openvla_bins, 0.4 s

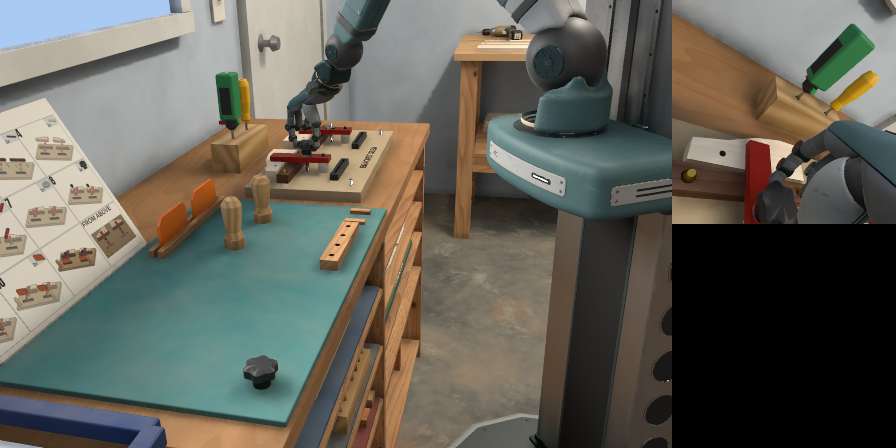R -68 -180 1434, 3 92 39, -70 -26 66, 15, tips 2 26 124, 24 67 125, 7 44 70. Base. Camera 1284, -3 -92 -39

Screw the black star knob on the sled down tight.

128 128 128 128 128 128 48 127 111 131 124 144 132 128 128 128 128 128 128
